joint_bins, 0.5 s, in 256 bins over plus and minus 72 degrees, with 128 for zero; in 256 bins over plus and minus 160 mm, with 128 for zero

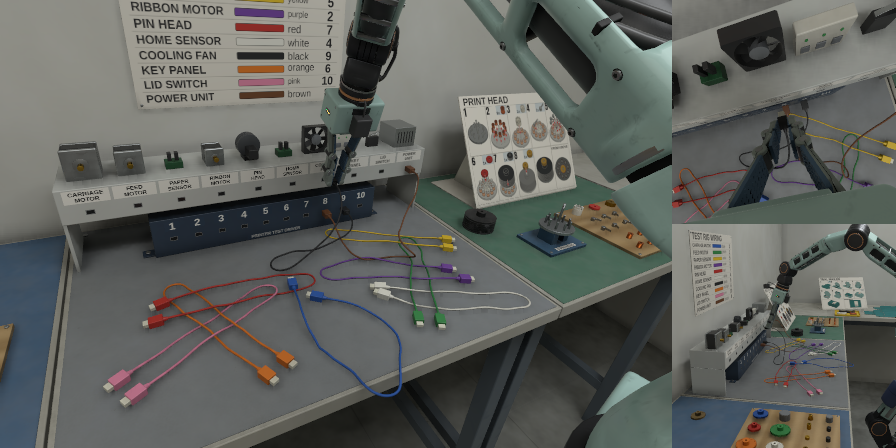R joints 3 50 -33 76 40 45 -34, 673 -246 951, 32 -7 -94, -23 -97 -1, 15. Torso joints 371. Base. Camera 86 258 1263, 66 -58 -49, -63 -77 6

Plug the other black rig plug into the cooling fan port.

130 130 129 125 128 129 127 0 128 128 128 128
